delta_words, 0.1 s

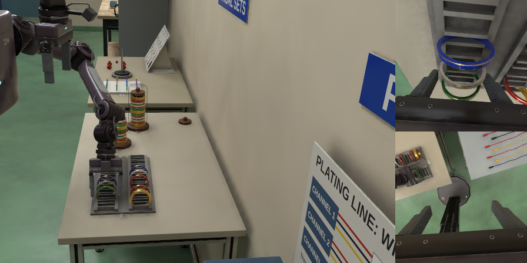R -324 310 1073, 0 100 0, -6 0 -100, 110. L -275 822 1364, 6 91 -40, 99 0 14, 82. Base. Camera 858, 2 39 92, 100 -5 0

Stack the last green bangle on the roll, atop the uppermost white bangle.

R right 0 L right 0 tipaway 0 close 20 B500500500
